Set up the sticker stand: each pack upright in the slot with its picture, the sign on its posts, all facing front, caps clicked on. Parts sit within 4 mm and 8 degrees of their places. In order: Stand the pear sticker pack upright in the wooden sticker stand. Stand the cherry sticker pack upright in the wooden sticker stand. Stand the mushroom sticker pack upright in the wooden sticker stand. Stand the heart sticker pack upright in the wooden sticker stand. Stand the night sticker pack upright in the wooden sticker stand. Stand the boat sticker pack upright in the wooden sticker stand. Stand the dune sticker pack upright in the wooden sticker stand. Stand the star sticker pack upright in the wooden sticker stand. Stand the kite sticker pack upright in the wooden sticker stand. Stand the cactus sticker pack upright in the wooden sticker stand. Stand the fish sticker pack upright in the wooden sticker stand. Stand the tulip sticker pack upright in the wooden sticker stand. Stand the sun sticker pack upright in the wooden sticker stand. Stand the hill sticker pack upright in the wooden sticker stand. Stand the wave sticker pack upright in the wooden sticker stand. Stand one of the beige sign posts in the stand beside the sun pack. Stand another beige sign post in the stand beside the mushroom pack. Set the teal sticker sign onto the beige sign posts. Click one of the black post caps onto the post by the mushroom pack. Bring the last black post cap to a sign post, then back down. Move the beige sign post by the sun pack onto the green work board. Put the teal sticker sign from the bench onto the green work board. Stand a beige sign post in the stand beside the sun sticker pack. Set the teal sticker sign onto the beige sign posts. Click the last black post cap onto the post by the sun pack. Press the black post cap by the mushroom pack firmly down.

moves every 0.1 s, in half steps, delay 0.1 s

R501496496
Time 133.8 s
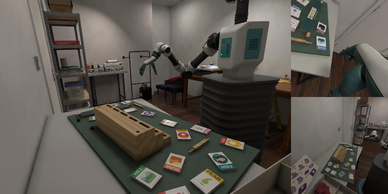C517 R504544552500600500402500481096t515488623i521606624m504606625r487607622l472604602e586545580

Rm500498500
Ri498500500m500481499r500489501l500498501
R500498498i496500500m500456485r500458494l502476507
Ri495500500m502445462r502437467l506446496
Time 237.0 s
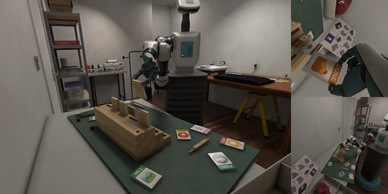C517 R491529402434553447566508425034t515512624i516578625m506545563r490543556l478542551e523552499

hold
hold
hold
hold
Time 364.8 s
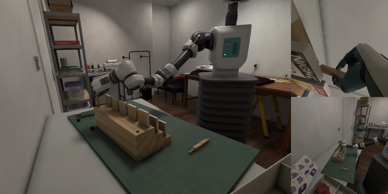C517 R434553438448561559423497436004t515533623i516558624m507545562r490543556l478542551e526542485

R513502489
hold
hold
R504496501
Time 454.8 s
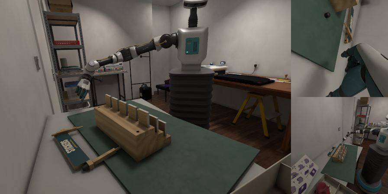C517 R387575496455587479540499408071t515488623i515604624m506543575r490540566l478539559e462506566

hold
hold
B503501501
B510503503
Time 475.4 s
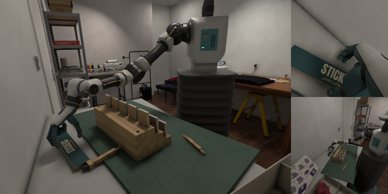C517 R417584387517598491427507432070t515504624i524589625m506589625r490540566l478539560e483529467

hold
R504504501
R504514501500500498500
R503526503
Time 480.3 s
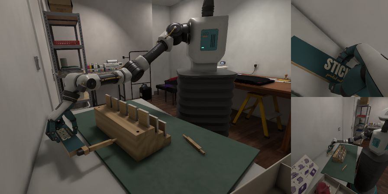C517 R416579387518598492427508433050t515515624i523580626m506580625r490543556l478541551e481527466

R502490500i499488498
R502480500t501523496m500490498
R500462500
R498442500
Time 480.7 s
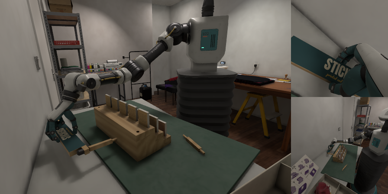C517 R416577386518598492427508433050t515515624i523580625m506580625r490543556l478541551e481526466

R497424497t502524495i499488498
R497408497
R500400500t502525494i499487498m500489497
R502398500t502527494i499486498m500488497
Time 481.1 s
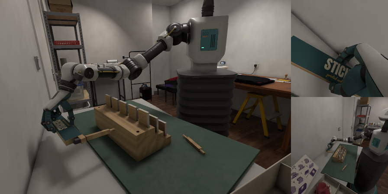C517 R415563385518598492427508433050t515515624i523580625m506580625r490543556l478541551e477521466

R501398502
R501398502
R503402503m499488497
R504412501t502525494i499487498
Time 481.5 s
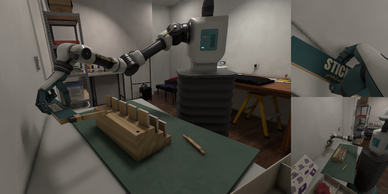C517 R414544386518598492427508433050t515515624i524579625m507580625r490543556l478541551e474515466

R504430501
R503450503
R503472503t502524495m500489497
hold
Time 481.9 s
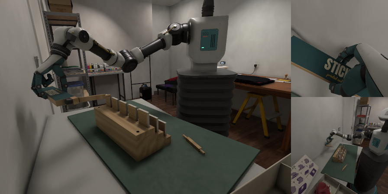C517 R414533385518598492427508433050t515515624i524580625m506580625r490543556l478541551e473512463

R503494503m500489498
Rt502524496i499488499
hold
Rt502523496
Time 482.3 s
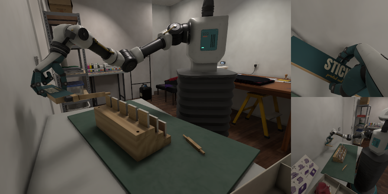C517 R414532385518598492427508433050t515515624i524580625m506580625r490543556l478541551e473512463

B493500505
B482500514
B468499524
R504488516498502500500 B456498532
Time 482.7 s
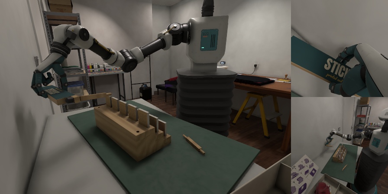C517 R417533384519598493428509431050t515515624i524580626m506580625r490543556l478541551e474512467

R505490514 B445497540
B438497545
B434497548
B433496549
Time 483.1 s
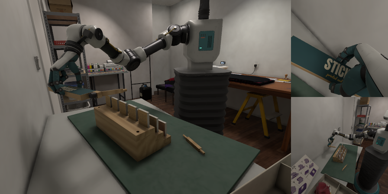C517 R432532390520598494436508423050t515515624i524580626m506580625r490543556l478541551e480512477

B435496549
B439496546
B446497541
B456498533
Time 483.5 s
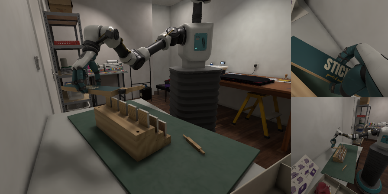C517 R449532396520598497447508415050t515515624i524580626m506580625r490543556l478541551e484512487

B467499524
B481500514
hold
hold
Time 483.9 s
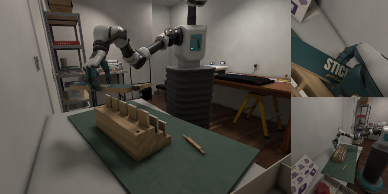C517 R456532400520598498453508412050t515515624i524580626m506580625r490543556l478541551e486512491

hold
hold
hold
hold
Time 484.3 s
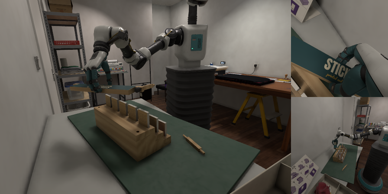C517 R456532398520598498453508412050t515515624i524580626m506580625r490543556l478541551e485512491

Rt503523495
hold
hold
Rt502525495i499486498m499488497
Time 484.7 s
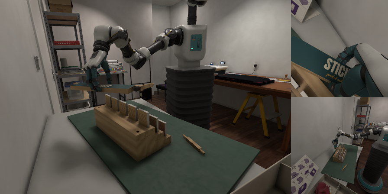C517 R456532399520598498453508412050t516515624i524580626m506580625r490543556l478541551e485512491

hold
R505496505
R508498508502502500500
R517504513503504503500
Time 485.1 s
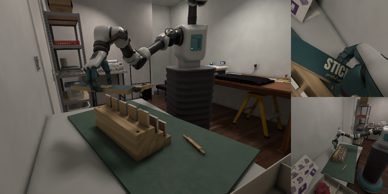C517 R456532398520598498452508412050t516515624i524580626m506580625r490543556l478541551e485512492

R530510520503506505500
R544516528504508507500
R556518537506510510500
R566518542507512512500
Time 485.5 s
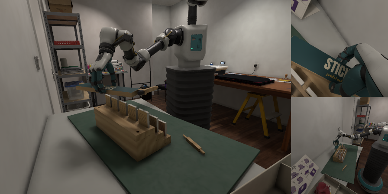C517 R463536403516599500447509415050t516515624i524580626m506580625r490543556l478541551e484517498

R570516547505512514500
R570512549501514513500
R571512553498516514500t501524495i499487498m500489497
R567516554497520512500
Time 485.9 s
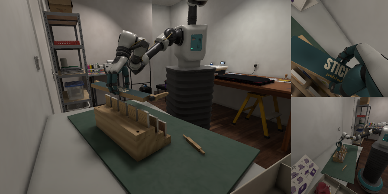C517 R476540412506600500439504421050t516515624i524580626m506580625r490543556l478541551e483524506

R564528556496522509500
R559538552495520505500
R557548552495518503500
R555552551496516499500
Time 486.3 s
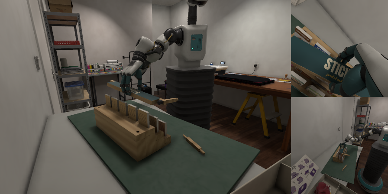C517 R487547422502600496429498430050t516515624i524580626m506580625r490543556l478541551e488534513

R554552549496514499500
R552550548497512497500
R553552551495512497500
R549552552495512495500
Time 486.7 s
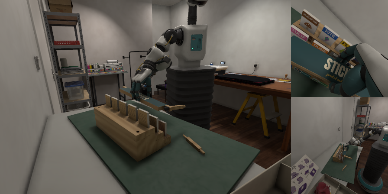C517 R497558432503600492423497437050t516515624i524580626m506580625r490543556l478541551e497545522

R547554551496514493500
R544556546496514493500
R542562544498514493500
R537564541498512493500
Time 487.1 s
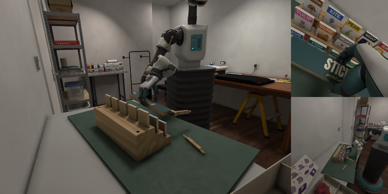C517 R504568440506599489417499444050t516515624i524580626m506580625r490543556l478541551e508553533

R531562533500510494500
R524562527501508496500
R516558517501506496500
R510550509
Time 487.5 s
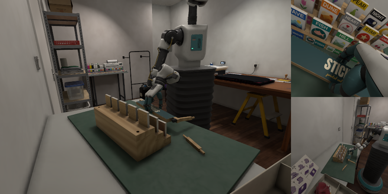C517 R510581446509599488414502449050t516515624i524580626m506580625r490543556l478541551e517557541

R505534503
R504518501
R502504500
hold
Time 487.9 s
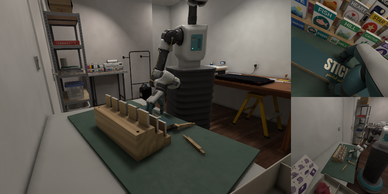C517 R510587447509599488414502450050t516515624i524580626m506580625r490543556l478541551e519558543

hold
hold
hold
R502496499
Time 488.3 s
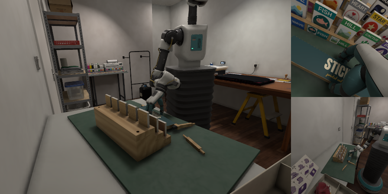C517 R510587447509599488414502450050t516515624i524580626m506580625r490543556l478541551e519558544

R501496496
hold
hold
hold
hold
